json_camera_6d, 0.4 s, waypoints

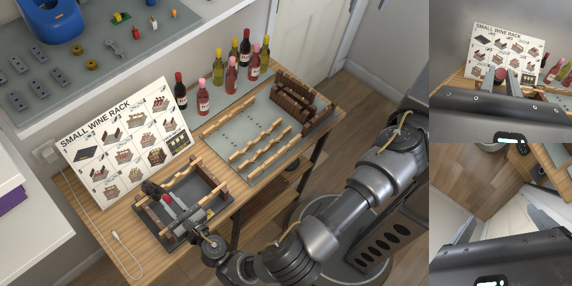R 591 -526 1439, 0 54 84, -99 13 -8, 110. L -140 171 1111, -66 -62 43, 75 -55 36, 24. Base. Camera 1216, 0 -54 -84
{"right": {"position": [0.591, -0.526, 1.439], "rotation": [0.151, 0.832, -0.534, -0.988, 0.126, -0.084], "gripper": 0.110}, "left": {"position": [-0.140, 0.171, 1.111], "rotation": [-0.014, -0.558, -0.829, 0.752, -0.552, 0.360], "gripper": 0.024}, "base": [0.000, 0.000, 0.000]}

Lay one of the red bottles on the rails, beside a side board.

{"right": {"position": [0.592, -0.526, 1.438], "rotation": [0.151, 0.832, -0.534, -0.988, 0.126, -0.084], "gripper": 0.110}, "left": {"position": [-0.117, 0.216, 1.132], "rotation": [-0.181, -0.693, -0.697, 0.756, -0.552, 0.352], "gripper": 0.000}, "base": [0.000, 0.000, 0.001]}
